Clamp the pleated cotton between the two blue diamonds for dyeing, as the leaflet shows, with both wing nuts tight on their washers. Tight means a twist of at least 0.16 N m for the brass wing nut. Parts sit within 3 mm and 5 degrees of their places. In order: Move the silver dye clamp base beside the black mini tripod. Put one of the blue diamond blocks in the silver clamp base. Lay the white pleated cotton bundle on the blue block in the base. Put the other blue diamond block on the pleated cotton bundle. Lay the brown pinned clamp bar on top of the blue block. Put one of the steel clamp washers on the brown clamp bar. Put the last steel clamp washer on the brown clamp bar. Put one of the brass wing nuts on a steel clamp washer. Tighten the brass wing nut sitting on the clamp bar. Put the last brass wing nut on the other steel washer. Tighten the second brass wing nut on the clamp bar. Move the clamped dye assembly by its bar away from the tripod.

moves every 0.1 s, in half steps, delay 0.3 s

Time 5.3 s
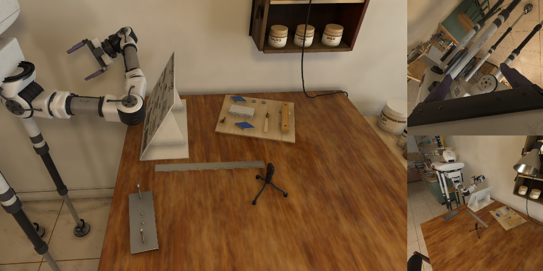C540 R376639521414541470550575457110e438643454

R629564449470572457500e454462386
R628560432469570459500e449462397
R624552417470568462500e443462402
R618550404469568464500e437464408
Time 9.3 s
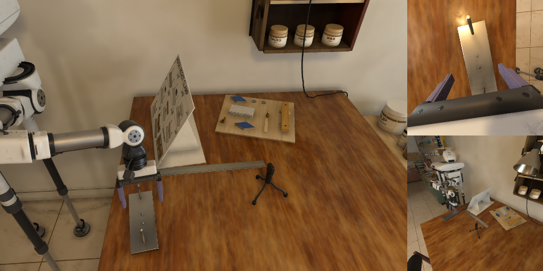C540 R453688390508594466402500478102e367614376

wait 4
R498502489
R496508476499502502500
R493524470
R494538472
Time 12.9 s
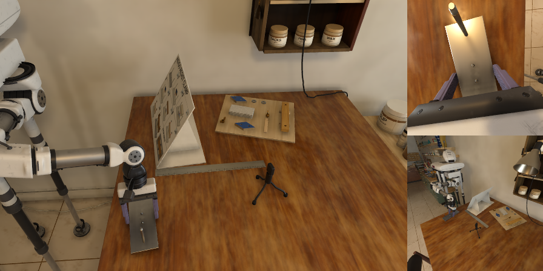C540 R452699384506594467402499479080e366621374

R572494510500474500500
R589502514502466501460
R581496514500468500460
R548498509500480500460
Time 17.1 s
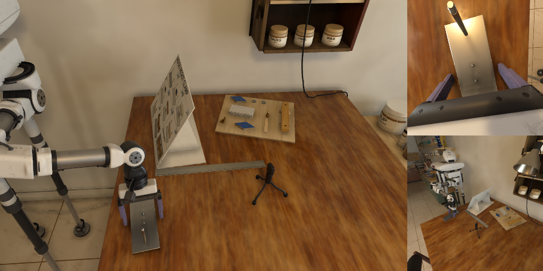C540 R453702384507594467402500478101e367622374

R500500500500500500460
R500500500500500500490
R500500500500500500490
R500500500500500500490
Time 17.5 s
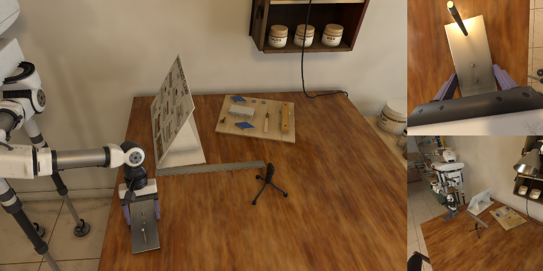C540 R453702384507594467402500478080e367622374

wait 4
R500492500
R500484500
R500470500
R500456500
R500454500
R499456502
R501468503
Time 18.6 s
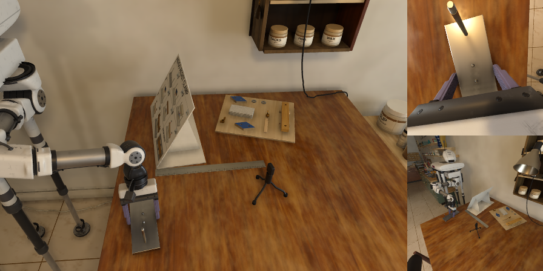C540 R452701384507594468402500478080e367621374

hold
hold
hold
R508488503497496501500
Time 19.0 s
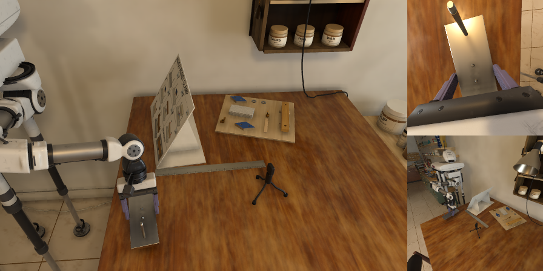C540 R453694384507594468402500478080e366618375

R523486505497490501500
R547486508498482499500
R568484512499474497500
R583482515499468497500
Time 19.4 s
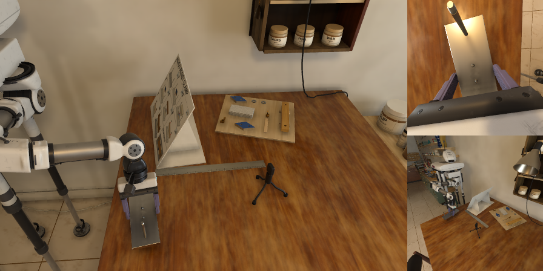C540 R454694384507594467403499476080e366618375

R592480516498464499500
R594480517498462499500
R595480518497462498500
R595480518498464496500
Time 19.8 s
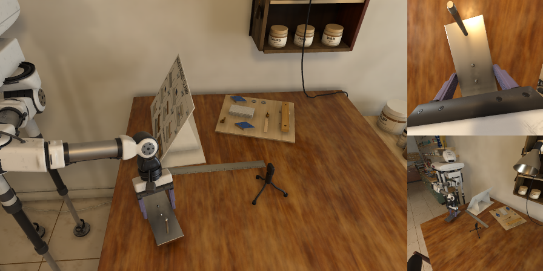C540 R471693387514594470411499455080e378620377

R595480518499464497500
R595480515499462497500
R594478517499462497500
R587478515499466497500
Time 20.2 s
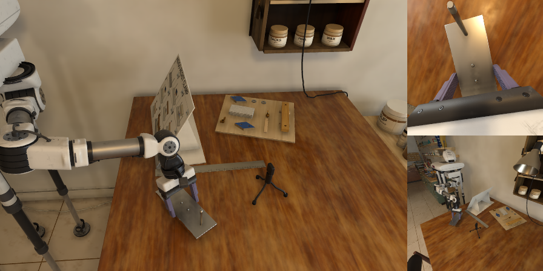C540 R488692389521594474424499435080e388622381

R577478516499470497500
R557480510498478496500
R535482508498486496500
R515484502
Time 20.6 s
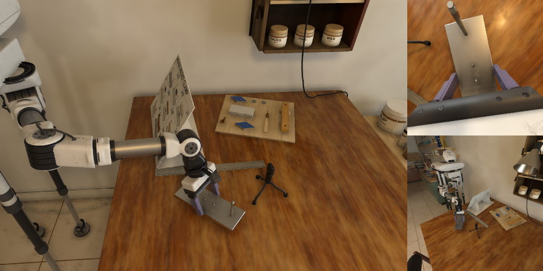C540 R507691392527595481443500418080e400627388

hold
hold
hold
hold
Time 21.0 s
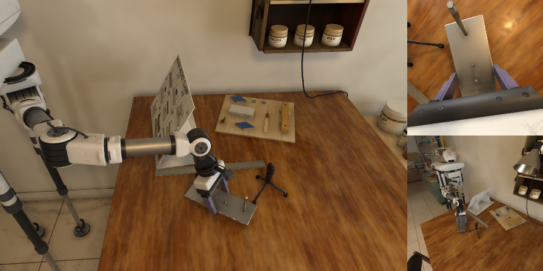C540 R513690393529594483451500413080e407629393

hold
R497484501
R497482501
hold
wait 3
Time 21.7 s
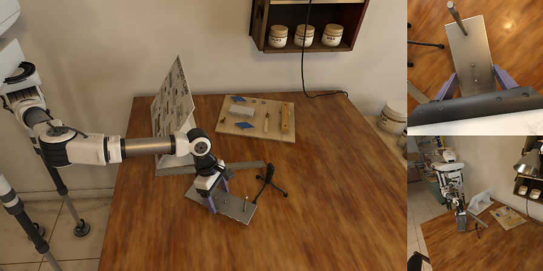C540 R513689393529594483451500413080e407628393

B504498500
B511494500
B520488500
B528482500
B536477500
B544474500
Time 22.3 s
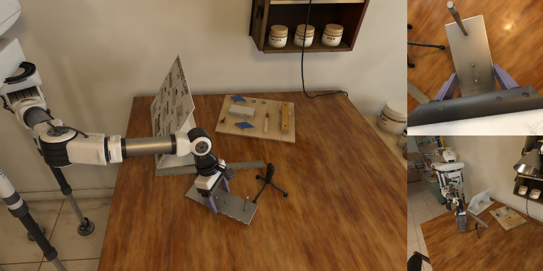C540 R515689393530594483451500413080e408628392

B550470500
B555467500
B558464500
B561463499
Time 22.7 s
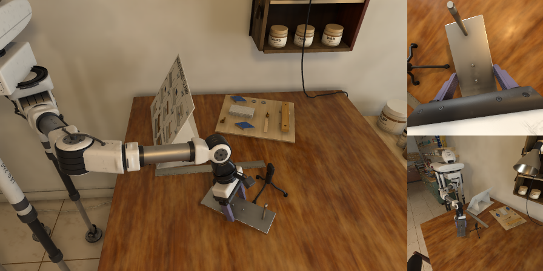C540 R529689385529594483450500413080e423628384

B562462499
B563463500
B561463500
B559465500
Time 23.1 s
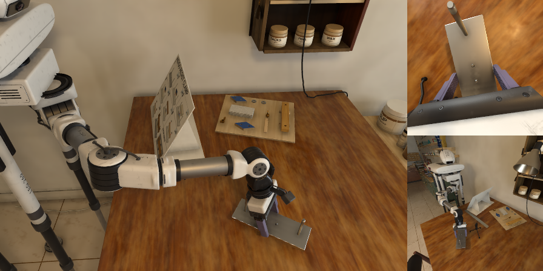C540 R553689372529594483450500413080e447628371

B555467500
B550470500
B544473500
B537477500
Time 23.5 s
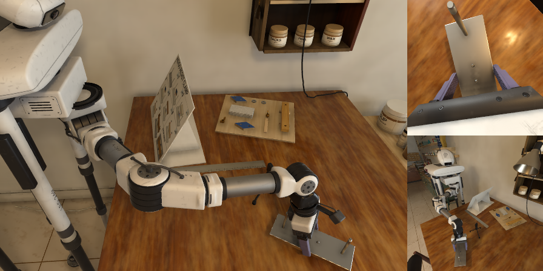C540 R579689358529594483450500413080e473628358

B529482500
B521487500
B513493500
hold
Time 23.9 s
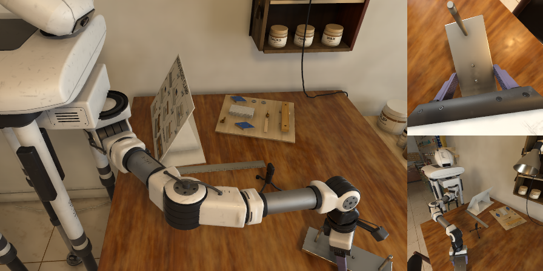C540 R599690348529594483450500413080e492628348

hold
hold
hold
hold
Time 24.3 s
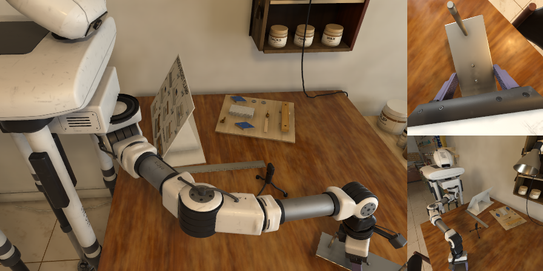C540 R605690345529594483450500413080e498628344

hold
hold
R500486514498496499500
R504488531498490499500
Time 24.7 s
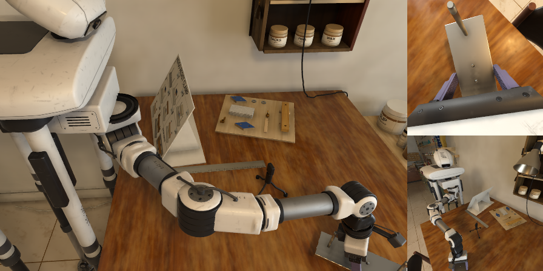C540 R605689345529594483450500413080e498628344

R511488561501482498500
R516486586501474498500
R520486607499468497500
R520486614498464499500
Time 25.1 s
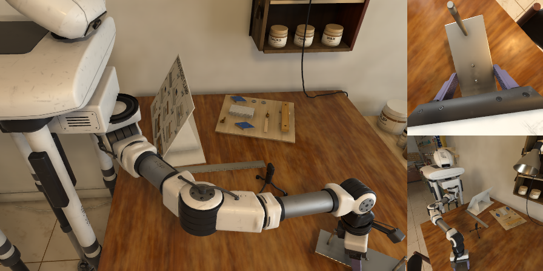C540 R606689350530594485456500410080e499628345

R516486617500464500500
R511484621501462498500
R502486620499464497500
R494486622499462497500
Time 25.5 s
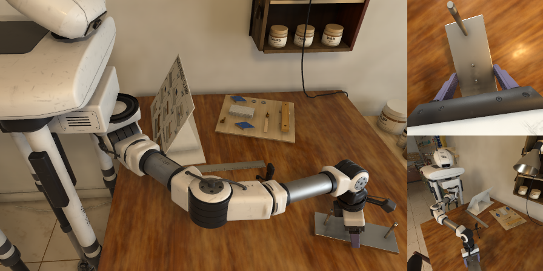C540 R610689370532594491476499403080e504628350

R483486620501462498500
R475486617501462498500
R466486613501464498500
R457486612501464498500
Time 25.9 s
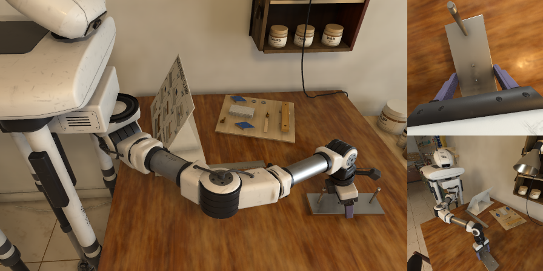C540 R611689395534594500503499400080e509629356

R447486609500466500500
R441488605500466500500
R436492601501466498500
R437498595501464498500
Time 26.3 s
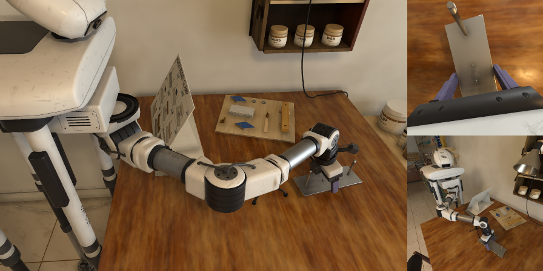C540 R603689421532594510532499405080e513629360

R449506577501466498500
R467514552501470498500
R483520523500482500500
R493518507
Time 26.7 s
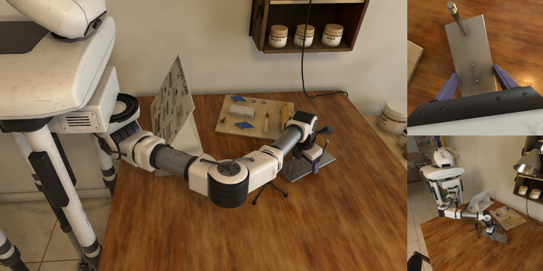C540 R593690439529594517552499415080e514629362

R498504499
hold
hold
hold
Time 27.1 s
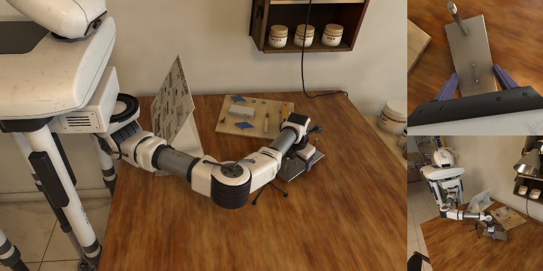C540 R590697444526594520561499421080e516632364

hold
R497490501
hold
R496490500503500499500
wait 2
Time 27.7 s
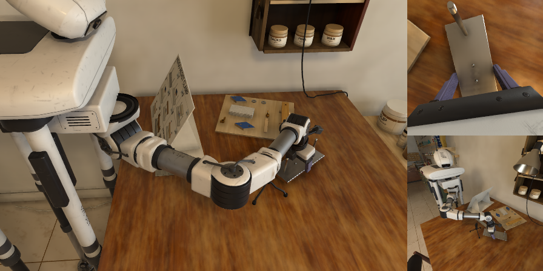C540 R590697444527594520561499421080e516632364

hold
R499488502
R501492503
R500494504
R498496506
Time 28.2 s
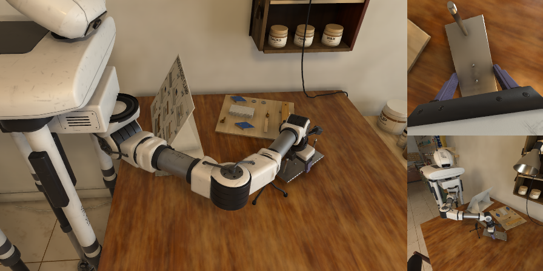C540 R590697444526594520561500421080e516633364

R498496506
R500498504
R499498502
R497498501
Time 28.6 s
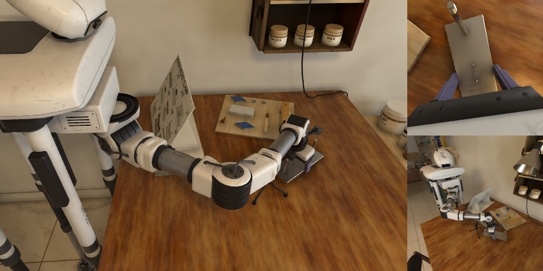C540 R590698445526594520561500421080e516633365

R497498498
R498498499
R498498499
R497498501
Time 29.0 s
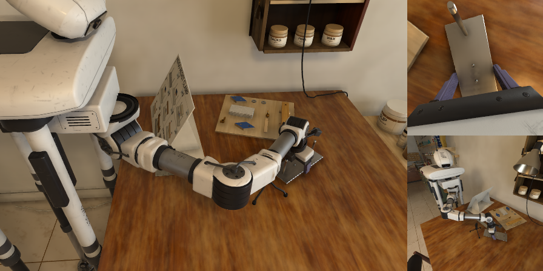C540 R591701446526594520561500421080e517635366

R496502500
R496506500
R498490499
hold
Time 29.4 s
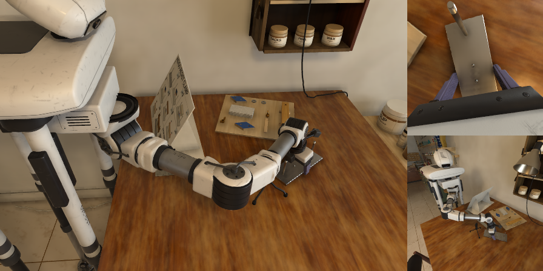C540 R591702445527594520561499421080e517635366

hold
hold
hold
hold
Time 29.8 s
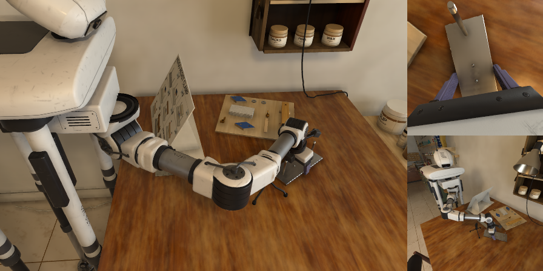C540 R591702445527594520561500421080e517635366

R498488499501500498500
hold
hold
hold
R500498500500500500514
R500498500500500500511
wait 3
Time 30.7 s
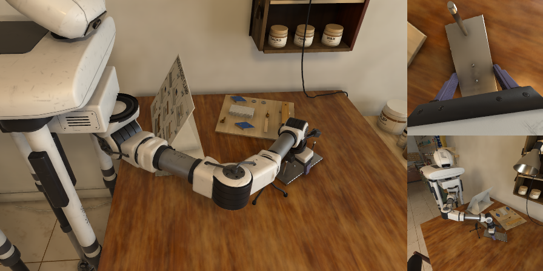C540 R591702445527594520561499421080e517635366

hold
R498502499
R497490501
R497472501
